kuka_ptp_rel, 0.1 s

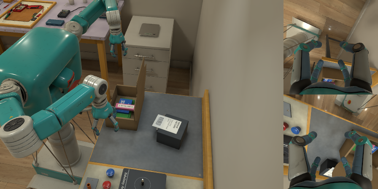R joints 100 67 -77 118 104 -84 2, 416 -201 941, 8 4 -100, 34 94 7, 90, tips 0 -52 123, 52 0 123, 0 51 123, -51 0 123. L joints 69 96 -42 142 -71 92 136, 298 325 942, 7 4 -100, 33 94 6, 62, tips 0 38 123, 38 0 123, 0 -38 123, -38 0 123. Torso joints 329. Base. Camera 725 -818 1735, -18 71 -68, 97 25 0

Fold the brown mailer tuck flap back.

R: PTP_REL {A1 0.05, A2 -0.05, A3 0.01, A4 0.04, A5 0.01, A6 -0.03, A7 0.10}
R: GRIP(90.3)
L: PTP_REL {A1 -0.01, A2 0.11, A3 0.04, A4 -0.05, A5 0.06, A6 -0.03, A7 -0.13}
L: GRIP(62.6)
SET_base({forward -0.2, left -0.7, turn_left 0.69})
